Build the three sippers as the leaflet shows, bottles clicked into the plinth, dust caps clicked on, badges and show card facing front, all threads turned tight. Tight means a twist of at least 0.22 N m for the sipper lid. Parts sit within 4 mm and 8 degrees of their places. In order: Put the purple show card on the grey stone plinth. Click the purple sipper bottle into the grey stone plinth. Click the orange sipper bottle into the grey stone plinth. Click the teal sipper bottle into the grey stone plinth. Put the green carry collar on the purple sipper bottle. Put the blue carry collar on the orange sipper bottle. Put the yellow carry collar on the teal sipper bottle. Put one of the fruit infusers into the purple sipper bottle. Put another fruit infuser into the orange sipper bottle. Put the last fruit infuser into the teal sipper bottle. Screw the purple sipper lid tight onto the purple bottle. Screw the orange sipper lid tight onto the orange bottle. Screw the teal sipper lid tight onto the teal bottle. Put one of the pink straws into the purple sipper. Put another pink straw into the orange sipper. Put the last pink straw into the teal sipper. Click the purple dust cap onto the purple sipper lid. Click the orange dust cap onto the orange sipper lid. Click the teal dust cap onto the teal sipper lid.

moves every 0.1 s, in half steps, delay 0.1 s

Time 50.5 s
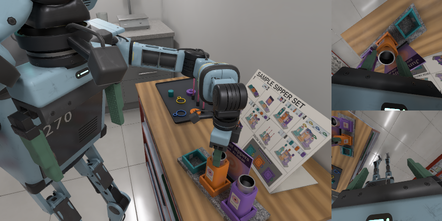C535 R473556305500600500453500412110e420536260 L540625363500600500543500590057e527580439

L512458532500496500500
L523460558501494502500
L531474583501490502500
L538488600500486500500
L541496607500482500500
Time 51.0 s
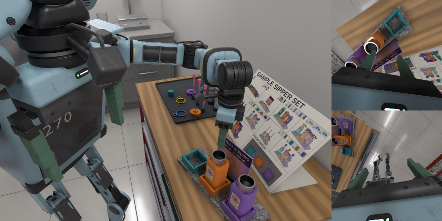C535 R473556305500600500453501412110e420536260 L546618380500600500536500593060e526577453

L541498607500480500500e480490589
L541500607500480500500e476488584
L540498605500478500500e473490579
L541500607500476500500
L541500607500476500500
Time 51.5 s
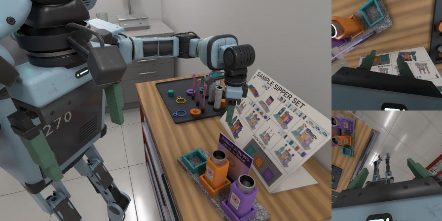C535 R473556305500600500453501412110e420536260 L558618412500600500514500599060e520575475

L541498607500474500500
L540498605500474500500
L542498604502474499500
L543498606502476499500
L541500607500476500500
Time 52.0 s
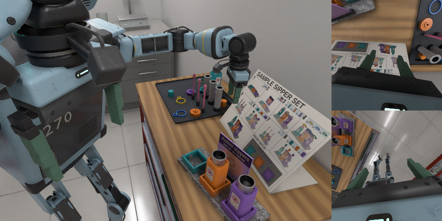C535 R473556305500600500453501412110e420536260 L570617440500600500491500600060e512573489

L541500607500476500500
L541500607500478500500e482488523
L540500605502478499500
L540502605502480499500
L539508602500484500500
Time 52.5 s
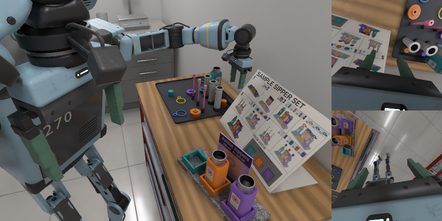C535 R473556305500600500453501412110e420536260 L579617466500600500473500596060e508571494

L535520590500488500500
L528530573502490499500
L521532550
L514524531501496497500
L509516518
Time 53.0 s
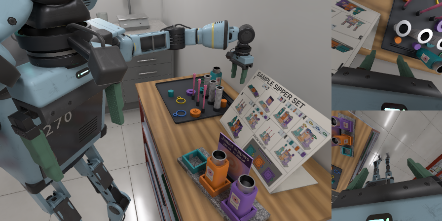C535 R473556305500600500453500412110e420536260 L586624483500600500465500594060e510573492

L504508512
L502504504
hold
hold
hold
hold
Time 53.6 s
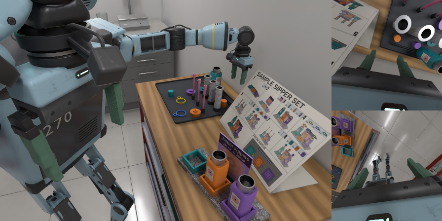C535 R473556305500600500453500412110e420536260 L587625485500600500465500594060e510573492

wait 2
B498502500
B494506500
B487512500
B480519500
B474525500
B470530500
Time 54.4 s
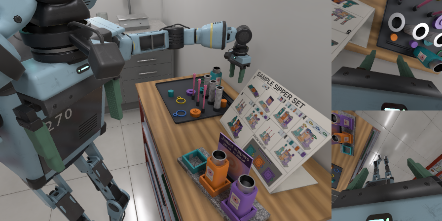C535 R471556312500600501453501412110e417536271 L584625493500600500465500594060e506573502

B466533500
B464534499
B464534499
B466534500
B468532500
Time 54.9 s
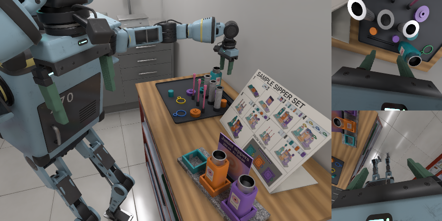C535 R462556340500600500453501412110e409536296 L575625520500600500465500594060e499573527

B471528500
B476523500
B482517500
B489511499
hold
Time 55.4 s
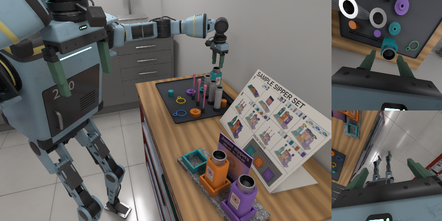C535 R457555356500600500453500412110e404536311 L570625536500600500465501594060e494573543

hold
hold
hold
hold
hold
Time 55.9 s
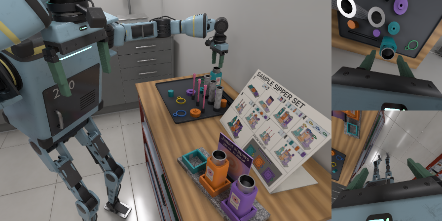C535 R457556355500600500453500412110e404536311 L571625535500600500465500594060e494573542

hold
hold
hold
hold
hold
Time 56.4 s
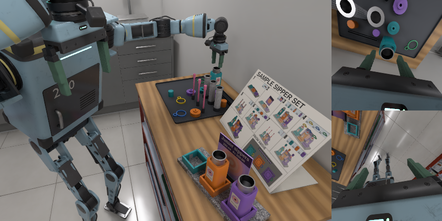C535 R457556355500600500453500412110e404536311 L571625535500600500465500594060e494573543

hold
hold
L503510501
L505522504500498500500
L505534504
L503538501
